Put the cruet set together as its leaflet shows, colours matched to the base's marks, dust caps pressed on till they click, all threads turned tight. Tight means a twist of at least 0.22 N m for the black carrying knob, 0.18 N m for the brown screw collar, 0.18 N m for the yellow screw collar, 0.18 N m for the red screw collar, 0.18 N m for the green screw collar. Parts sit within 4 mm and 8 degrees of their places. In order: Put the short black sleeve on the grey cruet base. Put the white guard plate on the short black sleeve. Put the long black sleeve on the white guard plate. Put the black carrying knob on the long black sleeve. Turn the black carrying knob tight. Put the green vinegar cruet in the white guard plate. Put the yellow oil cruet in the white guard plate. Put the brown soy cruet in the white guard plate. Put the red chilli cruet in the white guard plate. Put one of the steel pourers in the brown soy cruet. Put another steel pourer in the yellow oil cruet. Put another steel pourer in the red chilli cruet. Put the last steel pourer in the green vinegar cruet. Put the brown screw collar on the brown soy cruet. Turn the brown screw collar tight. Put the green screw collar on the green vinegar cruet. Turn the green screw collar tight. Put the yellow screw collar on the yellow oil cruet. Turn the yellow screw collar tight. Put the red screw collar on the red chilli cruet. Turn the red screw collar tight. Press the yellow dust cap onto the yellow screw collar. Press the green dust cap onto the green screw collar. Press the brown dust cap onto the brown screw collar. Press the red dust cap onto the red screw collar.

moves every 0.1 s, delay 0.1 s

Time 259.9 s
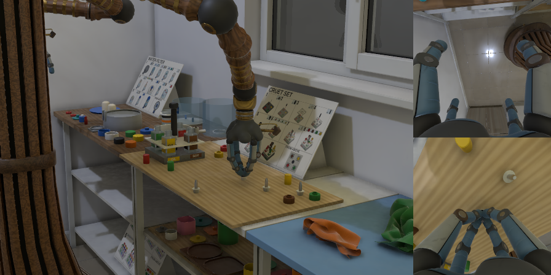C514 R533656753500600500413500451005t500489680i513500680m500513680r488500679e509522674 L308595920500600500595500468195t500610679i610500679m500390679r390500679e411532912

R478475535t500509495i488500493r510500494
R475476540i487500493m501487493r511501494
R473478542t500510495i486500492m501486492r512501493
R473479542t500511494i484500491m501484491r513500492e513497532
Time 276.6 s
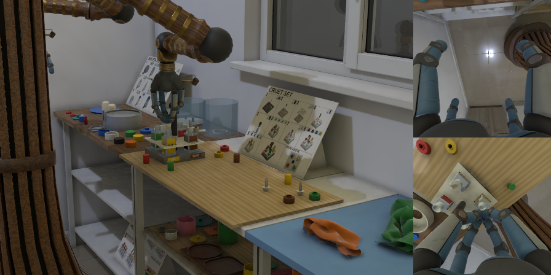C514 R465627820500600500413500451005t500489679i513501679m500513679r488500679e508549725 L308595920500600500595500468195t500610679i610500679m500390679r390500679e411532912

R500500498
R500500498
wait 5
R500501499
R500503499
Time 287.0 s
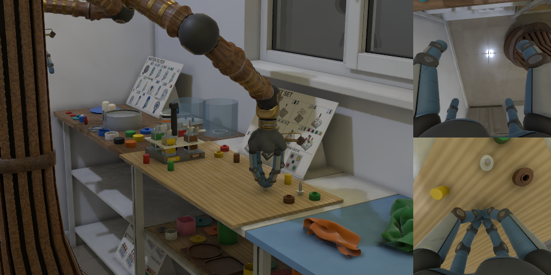C514 R551661733500600500413500451005t500487678i512500679m500512679r487500679e496535662 L308595920500600500595500468195t500610679i610500679m500390679r390500679e411532912

hold
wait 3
R499498499
R499491500
R498482501
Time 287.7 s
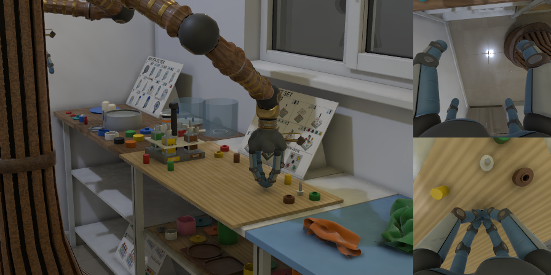C514 R551660732500600500413500451005t500487678i512500679m500512679r488500679e496534662 L308595920500600500595500468195t500610679i610500679m500390679r390500679e411532912

R495472506
R491466512
R485466522
R480469530e511487507
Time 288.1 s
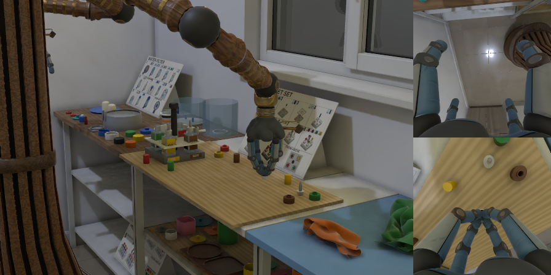C514 R549651735501600500413501451005t500487678i512500679m500512679r488500679e497529659 L308595920500600500595500468195t500610679i610500679m500390679r390500679e411532912

R475474537e513490512
R473477541
R471481544
R471484544
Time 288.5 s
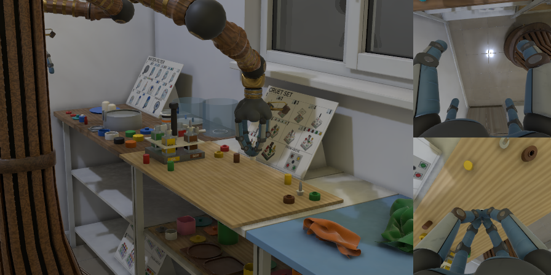C514 R539637751501600500413501451005t500487678i512500679m500512679r488500679e501524663 L308595920500600500595500468195t500610679i610500679m500390679r390500679e411532912

R470486544
R470486544
R470486544
R470486544
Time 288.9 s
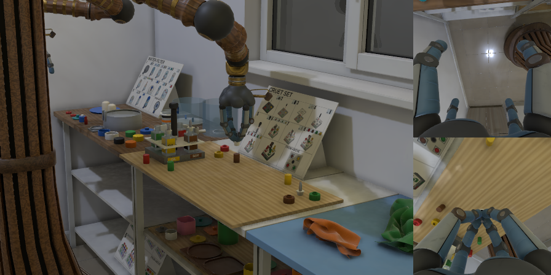C514 R526631771500600500413500451005t500487678i512500679m500512679r488500679e507526674 L308595920500600500595500468195t500610679i610500679m500390679r390500679e411532912

R470486544
R471486544
R471486544
R470486544e510504544
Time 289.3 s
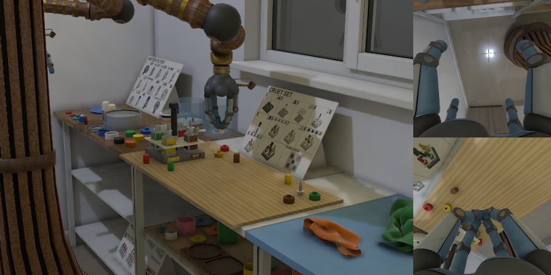C514 R513625791500600500413500451005t500487678i512500679m500512679r488500679e513529690 L308595920500600500595500468195t500610679i610500679m500390679r390500679e411532912

R470486544e509502546
R471486543
R471486543
R471485544
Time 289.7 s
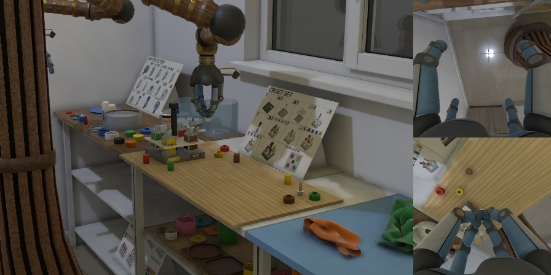C514 R500619811500600499413500451005t500487678i512500679m500512679r488500679e516531710 L308595920500600500595500468195t500610679i610500679m500390679r390500679e411532912

R471486543
R470488543
R470491543e495500550
R471494542i487500492e493499549
